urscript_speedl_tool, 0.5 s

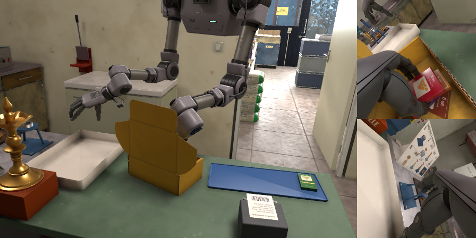R -396 460 1214, -42 87 25, -82 -24 -52, 96, tips 15 -12 123, 26 105 124, 5 106 125, -16 106 122, -40 102 103. L -29 551 992, -1 100 1, 82 1 -58, 55, tips 15 -12 124, 24 -82 125, 5 -82 125, -12 -42 56, -28 -40 51. Base. Camera 607, 1 35 94, 100 -3 0

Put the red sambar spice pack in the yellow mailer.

speedl(in_tool([0.000, 0.000, 0.000, 0.00, 0.00, 0.00]), a=5) # right
rq_move(0) # right
set_thumb([0.000, 0.000, 0.000]) # right
set_index([0.000, 0.000, 0.000]) # right
set_middle([0.000, 0.000, 0.000]) # right
set_ring([0.000, 0.000, 0.000]) # right
set_little([0.000, 0.000, 0.000]) # right
speedl(in_tool([0.000, 0.000, 0.000, 0.00, 0.00, 0.00]), a=5) # left
rq_move(95) # left
set_thumb([-0.001, 0.019, 0.001]) # left
set_index([0.000, -0.014, 0.000]) # left
set_middle([0.000, -0.012, 0.000]) # left
set_ring([0.000, 0.002, 0.000]) # left
set_little([0.000, 0.003, 0.001]) # left
set_base([0.000, 0.000, 0.000])
